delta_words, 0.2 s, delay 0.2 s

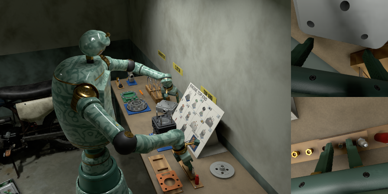R 167 930 1050, 36 93 10, 28 -1 -96, 26. L 139 929 1784, 18 94 29, -87 1 50, 98. Base. Camera 976, -3 45 89, 100 6 0

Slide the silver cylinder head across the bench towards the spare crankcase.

R right 0 L left 17 down 9 near 38 cw 4
